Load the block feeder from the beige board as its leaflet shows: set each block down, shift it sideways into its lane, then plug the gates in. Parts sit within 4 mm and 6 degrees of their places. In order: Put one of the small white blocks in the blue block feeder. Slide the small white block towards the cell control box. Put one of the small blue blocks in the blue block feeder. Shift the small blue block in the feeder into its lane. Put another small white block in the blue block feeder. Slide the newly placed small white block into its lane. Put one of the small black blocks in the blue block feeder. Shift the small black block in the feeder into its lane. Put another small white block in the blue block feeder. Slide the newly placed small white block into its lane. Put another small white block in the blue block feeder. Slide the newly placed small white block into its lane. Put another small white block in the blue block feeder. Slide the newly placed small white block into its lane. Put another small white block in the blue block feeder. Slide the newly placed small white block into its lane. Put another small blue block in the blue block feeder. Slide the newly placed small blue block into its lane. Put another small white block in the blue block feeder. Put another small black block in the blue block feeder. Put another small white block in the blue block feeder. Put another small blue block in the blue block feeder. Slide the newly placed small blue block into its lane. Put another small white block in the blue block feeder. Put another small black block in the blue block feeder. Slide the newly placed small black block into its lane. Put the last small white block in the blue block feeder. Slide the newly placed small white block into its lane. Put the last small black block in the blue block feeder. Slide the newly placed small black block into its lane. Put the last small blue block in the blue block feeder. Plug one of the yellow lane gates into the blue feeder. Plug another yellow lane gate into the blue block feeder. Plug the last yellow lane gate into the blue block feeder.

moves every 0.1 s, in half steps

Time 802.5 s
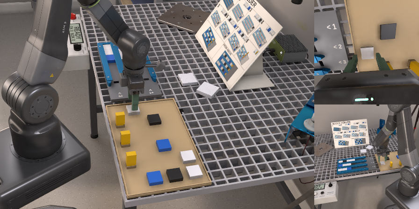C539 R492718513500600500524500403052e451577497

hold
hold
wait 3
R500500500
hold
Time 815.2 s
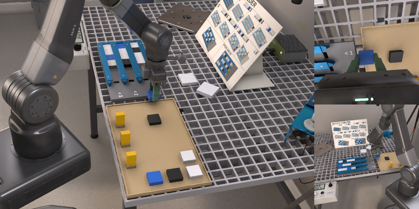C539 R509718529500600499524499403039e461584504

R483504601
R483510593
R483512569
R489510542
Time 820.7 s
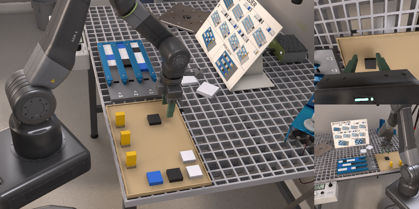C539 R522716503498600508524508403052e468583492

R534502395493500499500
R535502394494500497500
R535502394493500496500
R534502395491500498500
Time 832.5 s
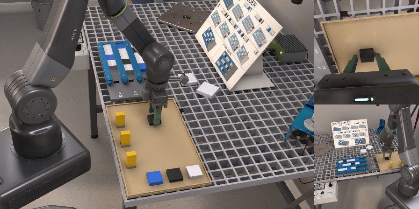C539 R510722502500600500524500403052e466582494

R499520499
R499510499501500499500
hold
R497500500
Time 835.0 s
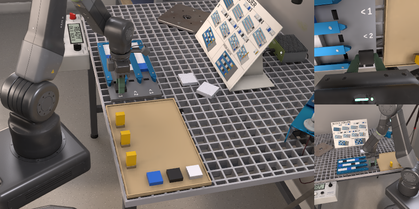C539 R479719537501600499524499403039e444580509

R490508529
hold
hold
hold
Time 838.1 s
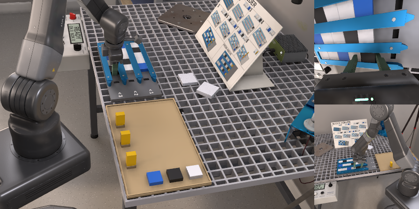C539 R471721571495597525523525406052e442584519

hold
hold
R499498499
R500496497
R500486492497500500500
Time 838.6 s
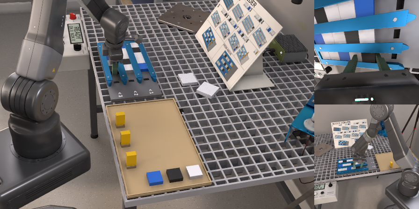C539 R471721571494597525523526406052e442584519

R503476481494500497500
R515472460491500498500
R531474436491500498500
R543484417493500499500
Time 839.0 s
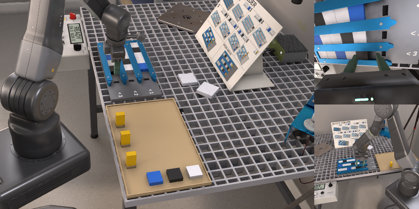C539 R474715563496598520523520405052e442581512

R550494407496500499500
R552500404496500499500
R552502404494500497500
R552504404494500497500
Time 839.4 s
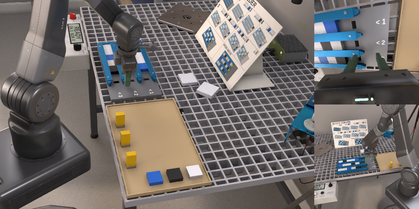C539 R484715545496598517523518404052e447578504

R552502404494500497500
R552502404494500500500
R552502404494500500500
R552502404494500497500
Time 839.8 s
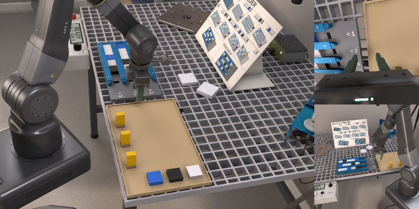C539 R495715524496599514524514404052e454578496

R551502403494500497500
R551502403494500497500
R552502404494500497500
R554502406494500497500
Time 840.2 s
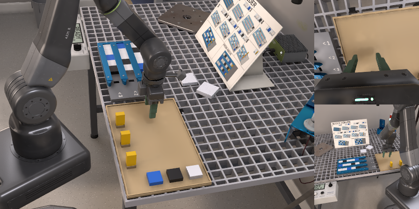C539 R508716501498599510524511403052e461579488

R554502406494500497500
R552502404493500499500
R552502404493500499500
R554502406494500497500
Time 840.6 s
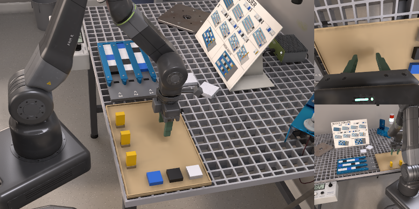C539 R519716480498600507524507403052e469581480

R554502406494500497500
R554502406494500497500
R552502404494500497500
R551502409494500497500
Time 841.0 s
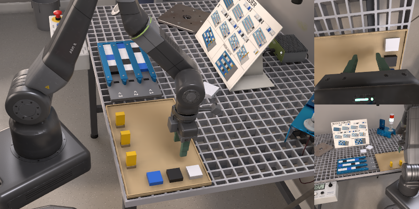C539 R531717460499600504524504403052e477584471

R547502416493500499500
R537500436
R522500458
R510500480497500497500
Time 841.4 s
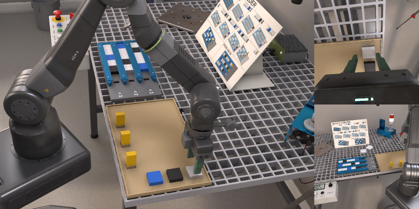C539 R539717446500600501524501403052e482588464

hold
hold
hold
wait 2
R497498503
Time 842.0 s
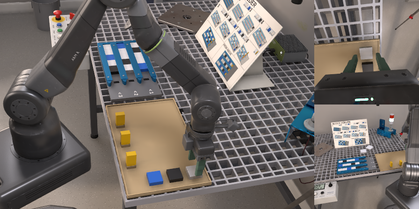C539 R540717445501600500524500403052e482588464

hold
R496498502
hold
hold
hold
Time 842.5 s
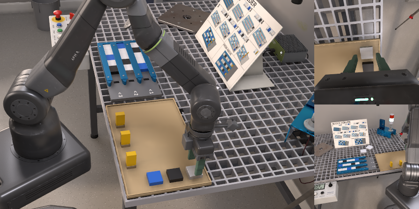C539 R539717445501600500524500403052e482588464

R499512501
R500524500
R500530500
R499528501
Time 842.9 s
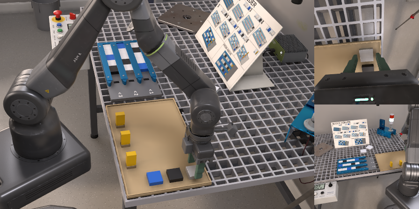C539 R540721445500600500524500403052e485590464

R499518501
R499510501500500500500
R497504500
hold
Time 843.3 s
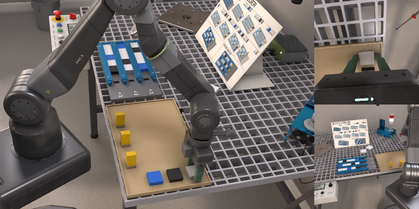C539 R540725445500600500524500403052e488592464

R497498500500500500460
R497498500500500500460
R497498500500500500460
R497498500500500500460
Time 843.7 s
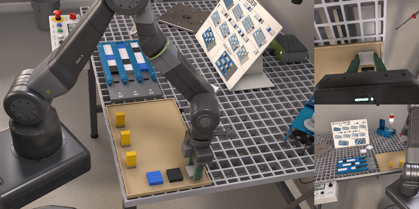C539 R540725445500600500524500403039e488592464

R499498501500500500490
R499498501500500500490
R497496500500500500490
R497482500
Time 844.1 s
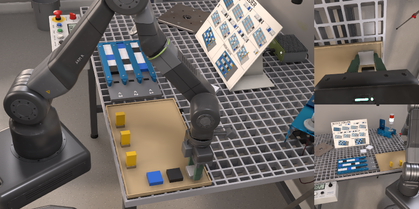C539 R540724445500600500524500403039e487592464

R496470504
R490466526
R481470553
R471482579
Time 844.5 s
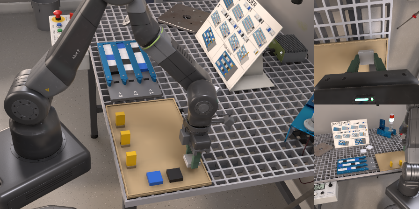C539 R538718451500600500524500403039e482588467

R465494598
R462498606
R462498606
R462498606
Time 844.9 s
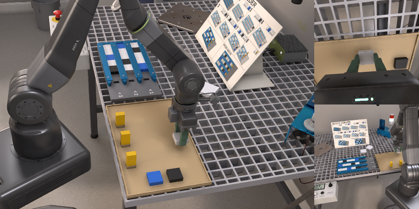C539 R529718476500600499524499403039e476584479

R462498606
R462498606
R462500606
R464500608
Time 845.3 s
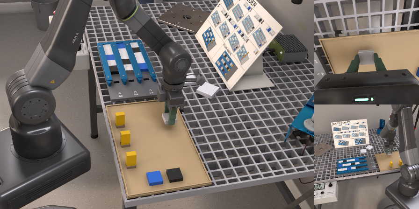C539 R522718499500600499524499403039e470583490

R464498608
R462498606
R462500606
R464500608
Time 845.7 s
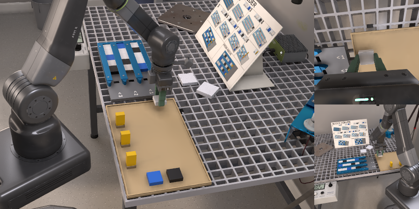C539 R514718522500600499524499403039e464584501

R464500608
R465504603
R469508596
R478512575
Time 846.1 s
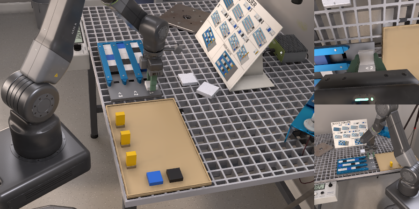C539 R507719544500600499524499403039e460586512

R487510547
R494506522
hold
hold
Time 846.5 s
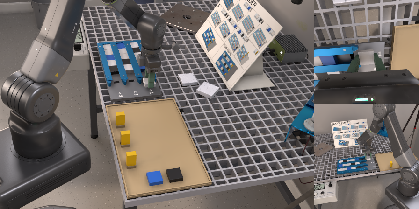C539 R506721548500600500524500403039e459588516

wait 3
R500498497
hold
hold
R500498497
hold
R499500499
R499506499
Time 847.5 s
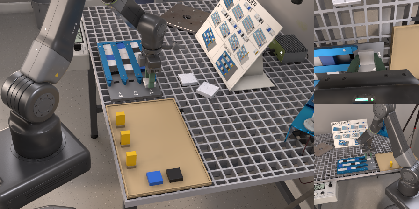C539 R506720548500600500524500403039e460588516

R497512497
R497512497
R497508500501500499513
hold
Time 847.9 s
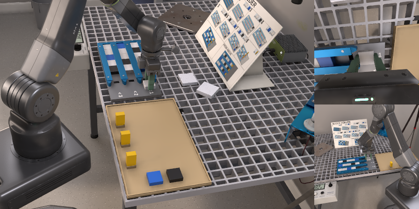C539 R506723548500600500524500403039e460589517

R499500499500500500500
hold
hold
hold
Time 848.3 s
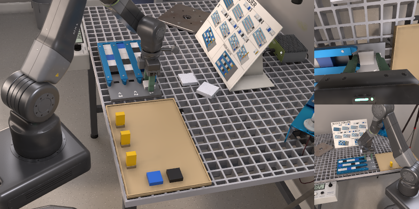C539 R506723548500600500524500403052e461589517

hold
R497496506504500501500
R495496514509500502500
R493492529519500503500
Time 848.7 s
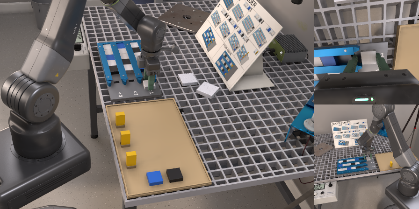C539 R505723550499600505524505403052e460589517

R490490540524500506500
R489488542524500506500
R489490542523500505500
R488492546517500505500
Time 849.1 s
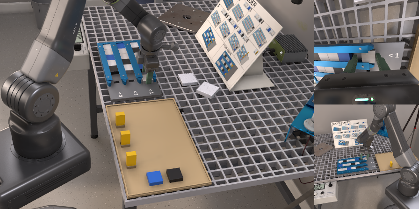C539 R503721560495597522523522405052e460588516

R485494549510500504500
R488498540
R491498524503500500500
R496498510
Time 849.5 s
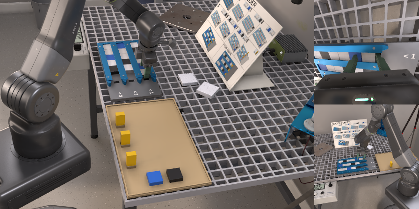C539 R501720568494597525523526406052e459590518

R499498501
R499500499
hold
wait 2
R501486493497500500500
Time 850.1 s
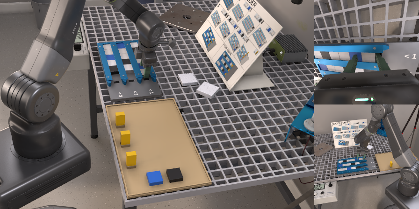C539 R501721568494597525523526406052e459590519

R503476481496500499500
R507470457493500499500
R513474433491500498500
R517484413491500498500
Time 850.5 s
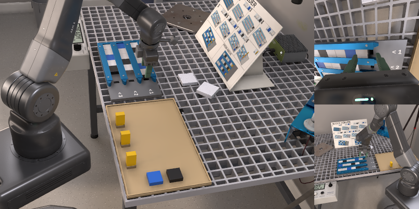C539 R502716562495598521523522405052e458586513

R518494400493500499500
R519500396494500497500
R519502396494500497500
R518502394494500497500
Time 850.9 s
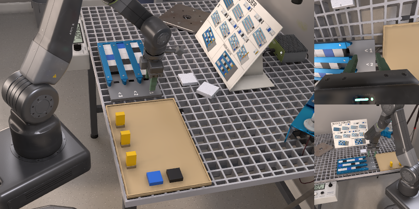C539 R507715538496599516523517404052e459582503

R518502394496500499500
R518502394494500500500
R518502394493500499500
R518502394494500497500
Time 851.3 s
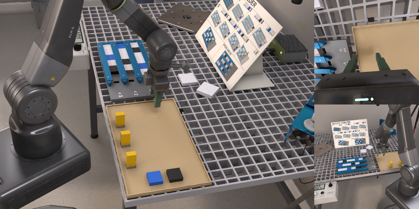C539 R511716515497599513524513404052e462581494

R519502396494500497500
R519502396493500499500
R519502396493500499500
R519502396494500497500
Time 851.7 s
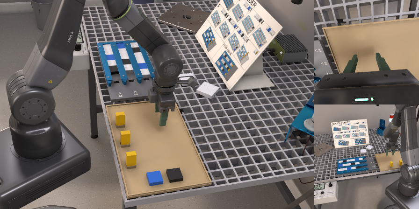C539 R515716492498600509524509403052e466580485

R518502394494500497500
R518502394493500499500
R519504396493500499500
R519504396493500499500
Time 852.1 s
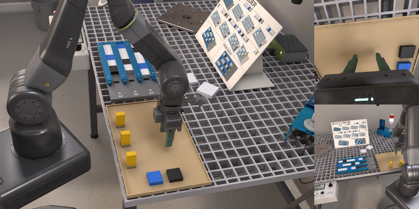C539 R519717469499600506524506403052e470581475

R519502396493500499500
R520500399494500497500
R518502406494500497500
R514502429494500497500
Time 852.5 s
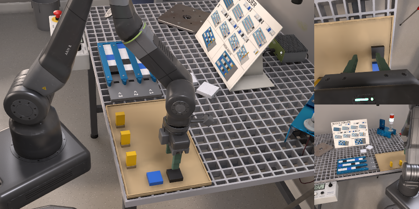C539 R523717450500600503524503403052e474583465

R508500456
R505498480
hold
hold
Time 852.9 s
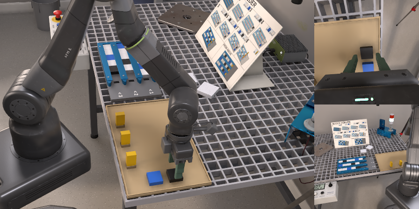C539 R525718441500600501524501403052e475584462

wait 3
R497500503
hold
hold
R497498503
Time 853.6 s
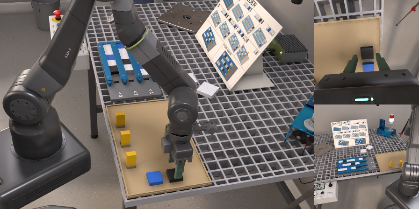C539 R525718442500600500524500403052e475584463

hold
hold
R499512499
R500524497
